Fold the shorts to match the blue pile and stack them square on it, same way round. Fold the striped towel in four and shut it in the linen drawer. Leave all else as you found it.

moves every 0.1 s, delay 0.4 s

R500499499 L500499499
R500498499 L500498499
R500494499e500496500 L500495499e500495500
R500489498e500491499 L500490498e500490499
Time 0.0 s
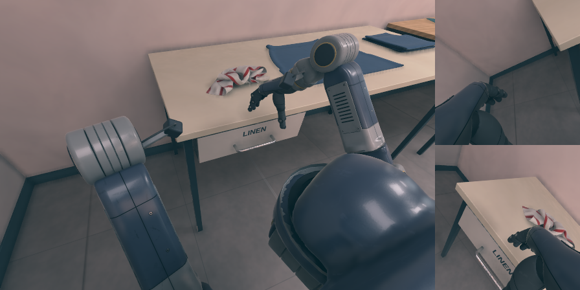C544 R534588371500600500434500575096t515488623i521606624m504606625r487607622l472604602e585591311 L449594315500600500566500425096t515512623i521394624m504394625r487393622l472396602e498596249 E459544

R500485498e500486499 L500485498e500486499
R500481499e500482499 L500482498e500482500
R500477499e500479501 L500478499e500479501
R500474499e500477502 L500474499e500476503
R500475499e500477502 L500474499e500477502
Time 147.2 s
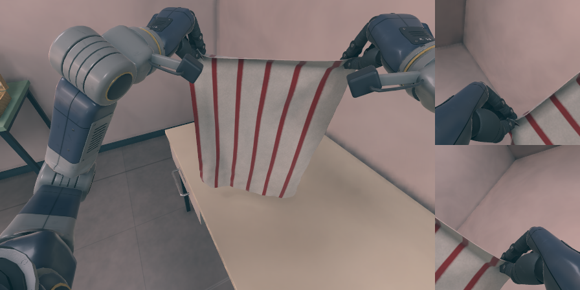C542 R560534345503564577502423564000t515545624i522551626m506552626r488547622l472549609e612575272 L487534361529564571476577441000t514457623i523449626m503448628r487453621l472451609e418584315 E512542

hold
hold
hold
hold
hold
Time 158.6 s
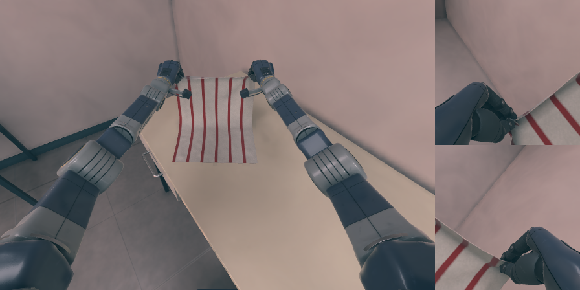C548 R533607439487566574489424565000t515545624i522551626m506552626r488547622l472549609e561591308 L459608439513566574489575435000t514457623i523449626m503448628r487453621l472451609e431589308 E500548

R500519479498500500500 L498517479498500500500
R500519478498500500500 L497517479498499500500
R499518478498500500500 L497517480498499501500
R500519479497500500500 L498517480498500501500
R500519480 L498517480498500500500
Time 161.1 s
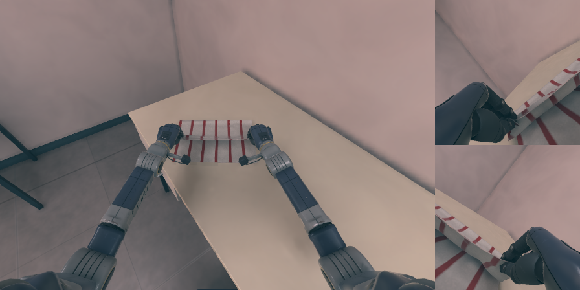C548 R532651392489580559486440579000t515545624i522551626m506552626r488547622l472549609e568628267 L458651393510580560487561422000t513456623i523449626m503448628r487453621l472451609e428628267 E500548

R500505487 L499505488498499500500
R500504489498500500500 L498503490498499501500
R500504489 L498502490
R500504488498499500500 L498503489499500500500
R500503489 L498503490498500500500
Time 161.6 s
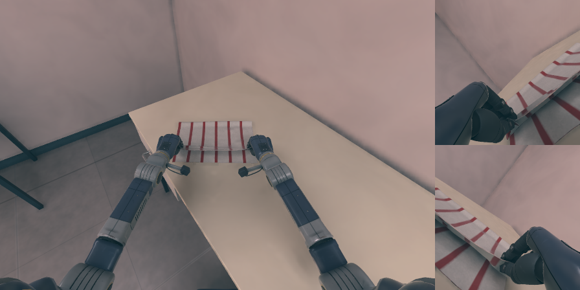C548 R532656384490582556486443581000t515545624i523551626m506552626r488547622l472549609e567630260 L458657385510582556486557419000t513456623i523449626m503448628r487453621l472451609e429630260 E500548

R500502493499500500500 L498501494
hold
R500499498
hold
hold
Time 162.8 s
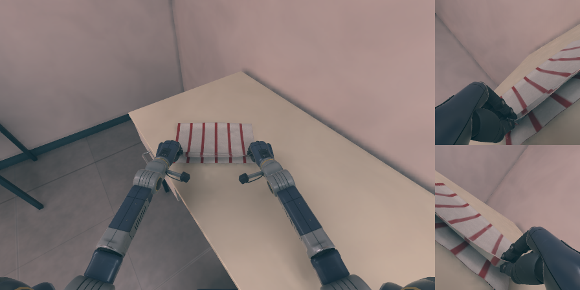C548 R532659379490584554485446583000t515545624i523551626m506552626r488547622l472549609e566632256 L458659380510584553486554417000t513456623i523449626m503448628r487453621l472451609e430632255 E500548

hold
R500499499i496476488 Lt507463478i495526487m503516491l500499500
Rt504526486i497486494m498494496r499505500l499505501 Lt505475487i497516492m502509494r500494501l499494501
Rt501500497i499503499m498508499r499513501l499515501 Lt503500498i499496500m501491499r499484501l498486501
Rt500480501i500516500m498515500r499521500l500522501 Lt502518501i499484500m501486499r500481501l500480500
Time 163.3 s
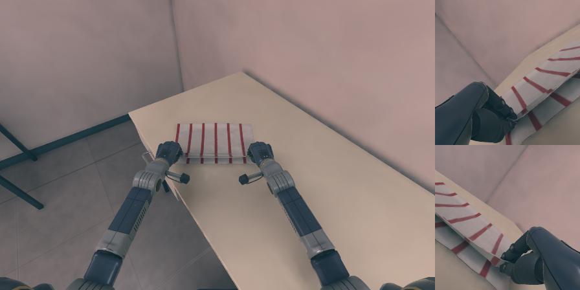C548 R532659379490584554485446582000t515545624i522551626m506552626r488547622l472549609e566632255 L458659379510584553486554417000t513456623i523449626m502448628r487453621l472451609e430632254 E500548

Rt501477501i499518500m500514499r500517500l501517500 Lt503522502i500482499m502486499r500481500
Rt501479501i499516499m500512500r501511499l501508499 Lt501520502i499485499m501488499r501491499
Rt500492500i499506499m500506500l501503499 Lt500508500i500494499m501494499r501496499l501495500
Rt500499500 Lt500501500m500498499
Ri500499500 Li500501500
hold
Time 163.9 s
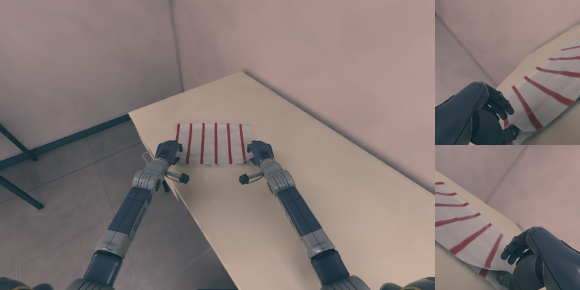C548 R532659379490584554485446583029t515525624i521570626m504568625r487569622l472571610e566632256 L457659379509584554486554417029t515475624i521430625m504432626r487430622l472430609e430632254 E500548

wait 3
Rm500499500
hold
R500499498 L500499498
R500498497t500499500 L500498497
R500497497 L500498497
R500497497 L500497497
R500498496 L500497497
R500498496t500501500 L500498497
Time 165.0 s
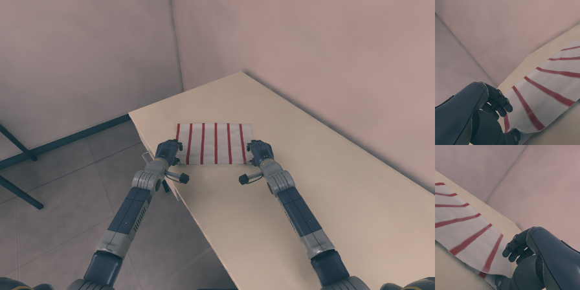C548 R532659378490584553485446583031t515524624i521570625m504570625r488571621l472572609e566632255 L457659379509584554486554417031t515476624i521430625m504430625r488430621l473427610e430632254 E500548

R500498497 L500498497
R500498497 L500497497
R500498497 L500497497
R501497496 L500498496
R500496492 L500497492
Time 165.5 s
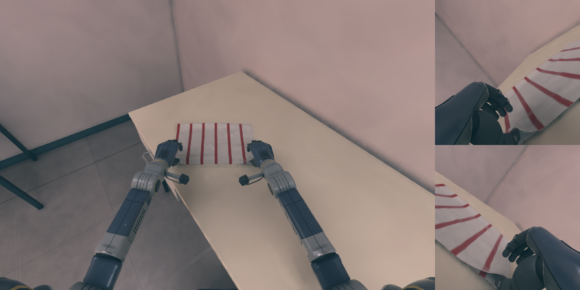C548 R532658377490584554485446583031t515524624i521570625m504570625r488571621l472572610e566632254 L458658377509584554486554417031t515476624i521430625m504430625r488430621l473427610e430632253 E500548

R500496487e499502490 L500496487
R501495482499500500500 L499494482499500501500
R501492479498500499500 L500492479498500501500
R501488476497500499500 L499488476497500500500
R503485473496500499500 L496485473496500500500
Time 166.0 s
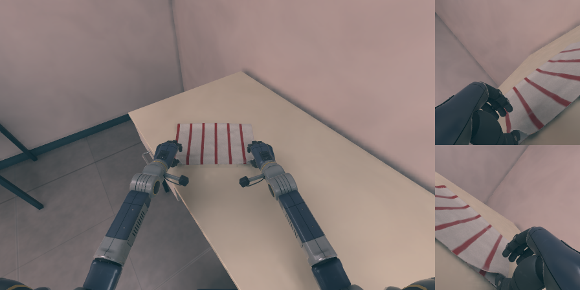C548 R532657373490584553485446583031t515524624i521570625m504570625r488571621l472572609e565633250 L458657374509584554486554417031t515476624i521430625m504430625r488430621l473427610e432633249 E500548

R506479472494500499500 L494480471495500501500
R508475473493500499500 L492476471493500501500
R510475476493500499500 L490474473493500501500
R511476479493500499500 L489475477493500502500
R509480483494500499500 L491480482494500501500
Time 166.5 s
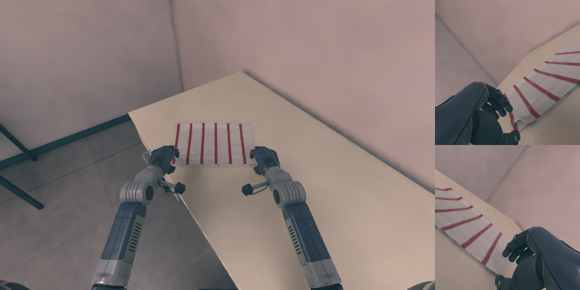C548 R533649360492587548485451586031t515524624i521570625m504570625r488571621l472572609e556635239 L456650361508587548485549414031t515476624i521430625m504430625r488430621l473427610e442635238 E500548

R507485487495500499500 L493485487495500501500
R504491493 L496492493
L499497498499500500500
hold
hold
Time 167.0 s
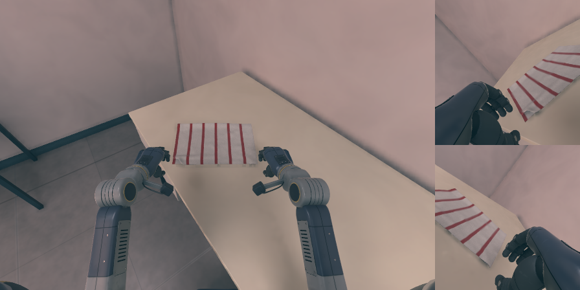C548 R538638350493592538484462591031t515524624i521570625m504570625r488571621l472572609e553635238 L451638349506592538485539409031t515476624i521430625m504430625r488430621l473427610e444635237 E500548

hold
hold
hold
R499499499
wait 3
B500501499
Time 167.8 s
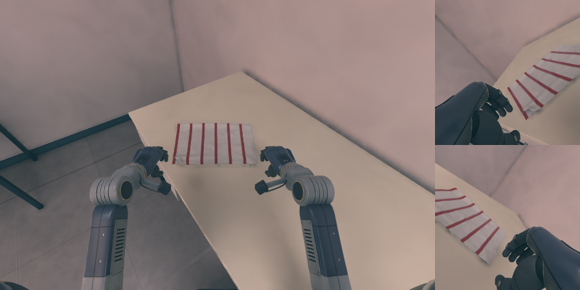C548 R538637349493593537484463591031t515524624i521570625m504570625r488571621l472572609e554635238 L451638349506593537485538409031t515476624i521430625m504430625r488430621l473427610e444635237 E500548

R500500499 B500505496
B499512492
B499518488
B499523484
B498529480
B498535476
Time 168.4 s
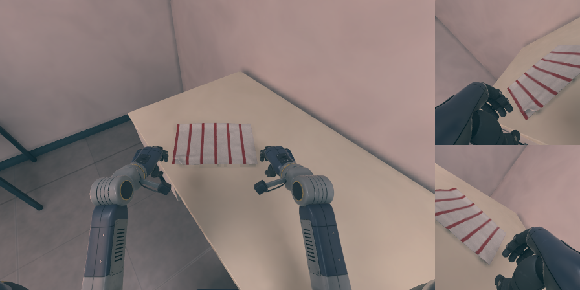C548 R538638349493593537484462591031t515524624i521570625m504570625r488571621l472572609e553635238 L451637349506593537484538409031t515476624i521430625m504430625r488430621l473427610e442635237 E500548

B498539472
B498544469
B498549465
B498553462
B498556460
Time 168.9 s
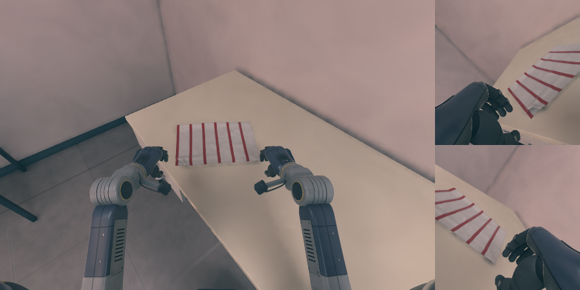C548 R538637350493593537484462591031t515524624i521570625m504570625r488571621l472572609e554635238 L451637349506593537485538409031t515476624i521430625m504430625r488430621l473427610e443635238 E500548

B498560458
B498563455
B498566453
B498568452
B498570451
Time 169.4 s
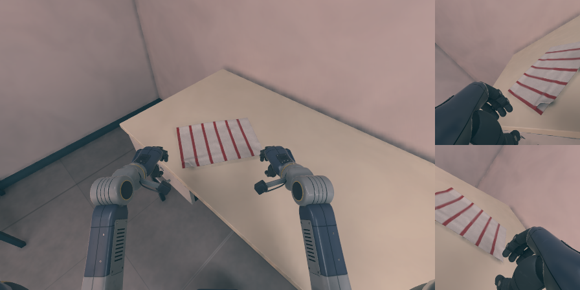C548 R538637350493593537484462591031t515524624i521570625m504570625r488571621l472572609e554635238 L451638349506593537485538409031t515476624i521430625m504430625r488430621l473427610e443635238 E500548

B498572450
B499572449
B499572448
B498572449
B498571450
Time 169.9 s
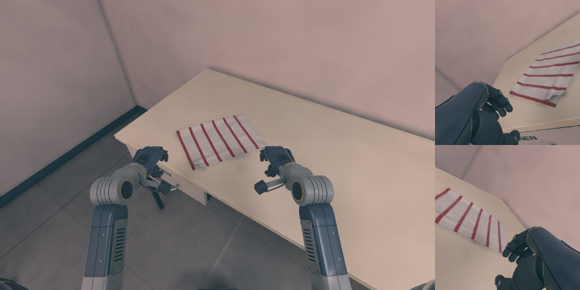C548 R538637350493593537484462591031t515524624i521570625m504570625r488571621l472572609e554635239 L451638349506593537485538409031t515476624i521430625m504430625r488430621l473427610e443635238 E500548

B498570451
B498568451
B498566453
B498564455
B498561457
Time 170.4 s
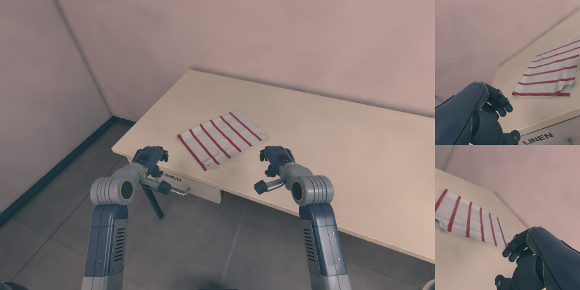C548 R538637350493593537484462591031t515524624i521570625m504570625r488571621l472572609e555635239 L451638349506593537485538409031t515476624i521430625m504430625r488430621l473427610e444635238 E500548

B498557460
B498553463
B498549465
B498544468
B498539472
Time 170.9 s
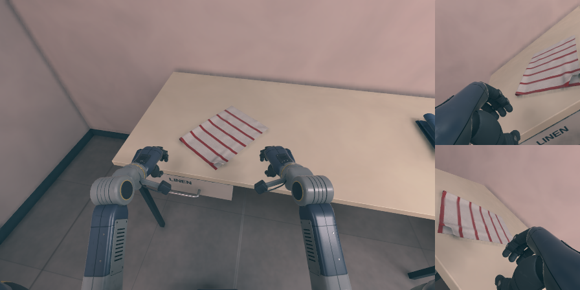C548 R539637350493593537484462591031t515524624i521570625m504570625r488571621l472572609e555635239 L451638349507593537485538409031t515476624i521430625m504430625r488430621l473427610e444635238 E500548

B498534476
B499529480
B499523483
B499517487
B499512492
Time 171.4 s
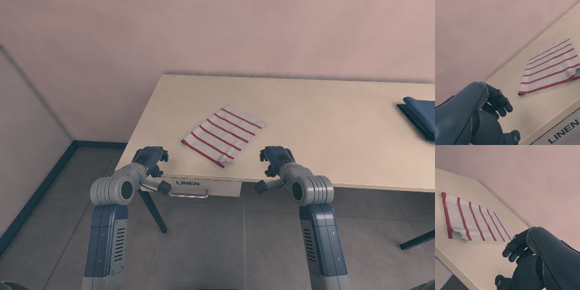C548 R539637350493593537484462591031t515524624i521570625m504570625r488571621l472572610e555635238 L451638349507593537485538409031t515476624i521430625m504430625r488430621l473427610e444635238 E500548

B499506496
hold
hold
hold
hold
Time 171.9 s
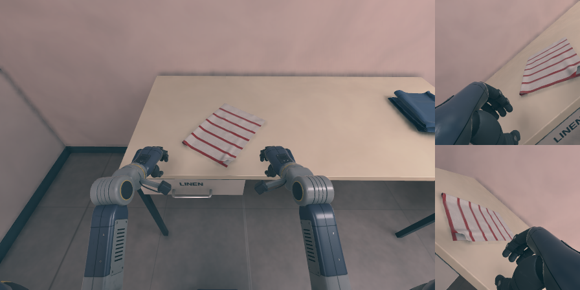C548 R539637349494593537484463591031t515524624i521570625m504570625r488571621l472572609e555635238 L451638349507593537485538409031t515476624i521430625m504430625r488430621l473427610e444635237 E500548

hold
E502502
E515513
E530526
E535531
